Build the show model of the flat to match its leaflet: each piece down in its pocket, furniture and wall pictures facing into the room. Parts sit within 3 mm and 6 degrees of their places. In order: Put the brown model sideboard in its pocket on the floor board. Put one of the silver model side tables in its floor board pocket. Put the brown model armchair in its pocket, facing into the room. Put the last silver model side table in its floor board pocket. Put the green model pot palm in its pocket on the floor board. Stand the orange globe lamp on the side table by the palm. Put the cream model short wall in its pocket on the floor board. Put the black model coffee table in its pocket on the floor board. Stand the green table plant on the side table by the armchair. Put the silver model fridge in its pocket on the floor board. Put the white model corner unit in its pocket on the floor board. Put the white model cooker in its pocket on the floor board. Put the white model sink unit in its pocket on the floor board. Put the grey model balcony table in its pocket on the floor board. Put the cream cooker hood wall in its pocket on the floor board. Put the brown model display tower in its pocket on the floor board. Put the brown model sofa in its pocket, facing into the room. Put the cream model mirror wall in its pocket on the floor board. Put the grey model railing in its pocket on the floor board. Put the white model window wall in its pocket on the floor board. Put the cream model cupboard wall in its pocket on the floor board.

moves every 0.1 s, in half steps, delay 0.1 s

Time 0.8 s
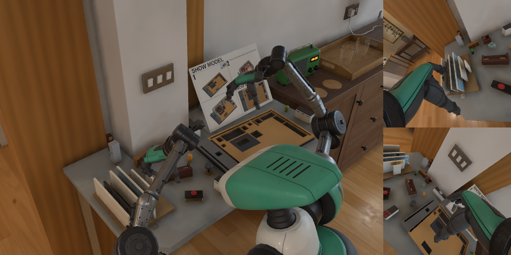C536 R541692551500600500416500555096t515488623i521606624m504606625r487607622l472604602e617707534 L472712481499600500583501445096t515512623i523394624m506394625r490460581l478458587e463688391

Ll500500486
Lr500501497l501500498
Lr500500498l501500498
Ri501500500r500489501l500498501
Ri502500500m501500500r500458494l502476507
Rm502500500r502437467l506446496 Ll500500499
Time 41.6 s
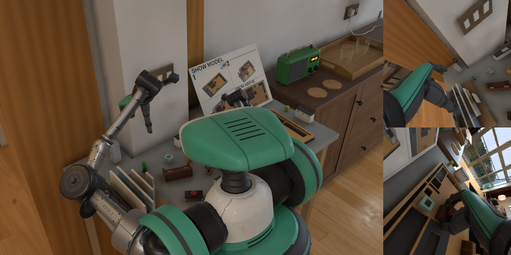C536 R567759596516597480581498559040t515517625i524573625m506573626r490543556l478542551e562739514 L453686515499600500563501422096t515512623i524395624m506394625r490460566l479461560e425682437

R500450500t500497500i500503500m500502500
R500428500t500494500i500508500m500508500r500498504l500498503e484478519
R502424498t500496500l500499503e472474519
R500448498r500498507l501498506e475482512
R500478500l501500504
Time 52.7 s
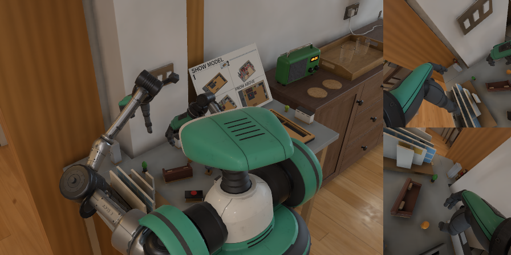C536 R479747560501600502400501492043t515517624i524576625m506576626r490540566l478540559e554738514 L453686515499600500563501422096t515512623i524395624m506394625r490460566l479461560e425682438

R405496446498438502500
R405496448500438502500
R411494450500442500500e429444510
R420494453500448500500e439438511
R434496462500458502500e451440510
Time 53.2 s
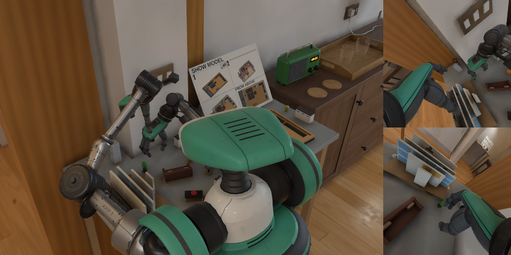C536 R457747548501600501415502447043t515517624i524576625m506576626r490540566l478540559e539728516 L453686515499600500563501422096t515512623i524395624m506394625r490460566l479461560e425682438

R449498470498468502500e460450505
R473498484500482502500e476470502
Re492490501
R500498500
hold
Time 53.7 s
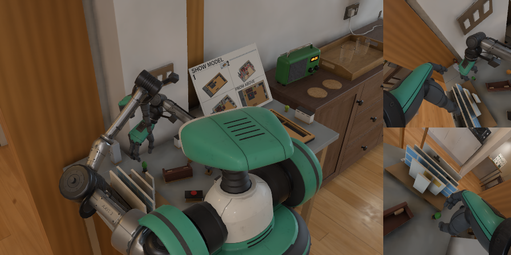C536 R449746543500600502428501431043t515517624i524576625m506576626r490540566l478540559e530718517 L453686515499600500563501422096t515512623i524395624m506394625r490460566l479461560e425682437

R500502500500504500500t500503500i500497500m500497500
R500516498498514500500t500505500i500495500m500494500e516516505
R500534496498522500500i500495500e531528505
R502552498498518500500t500504500i500495500m500494500e528530500
R502558500500510500500t500503500i500495500m500494500
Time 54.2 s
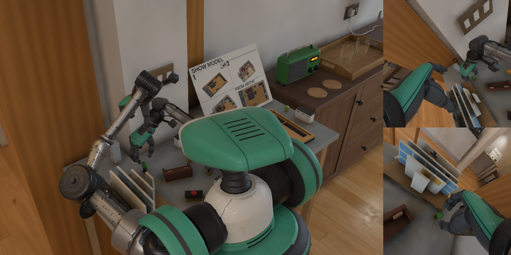C536 R449751542500600501421500439034t515522624i524571625m506570626r490540566l478540559e534721518 L453686515499600500563500422096t515512623i524395624m506394625r490460566l479461560e425683437

R500554500t500503500i500495500m500494500
R500542498t500503500i500495500m500494500
R500524498t500504500i500495500m500494500
Rt500504500i500495500m500494500
Rt500504500i500495500m500494500
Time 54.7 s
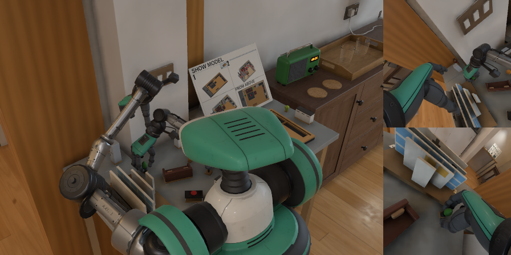C536 R449762542500600501419501441021t515526624i524563626m506561626r490540566l478540559e536725516 L453686515499600500563500422096t515512623i524395624m506394625r490460566l479461560e425682437

Rt500504500i500494500m500494500
Rt500504500i500494500m500494500
Rt499504500i500494499m500494499
Rt499504500i500494499
Rt500502499i500498499m500499499
